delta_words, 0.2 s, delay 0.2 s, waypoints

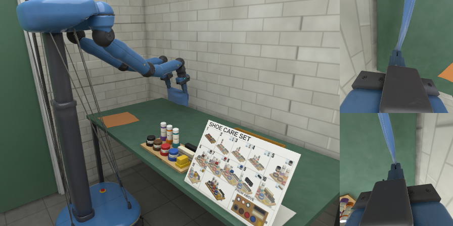R 101 480 1834, 18 97 13, 77 -22 60, 2. L -23 479 1995, 18 97 14, -77 23 -60, 2. Base. Camera 680, -1 33 94, 100 3 0

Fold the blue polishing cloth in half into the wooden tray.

R right 1 down 1 near 1 tipleft 1 close 2 L right 1 up 1 near 1 tipaway 0 close 2 B500431500
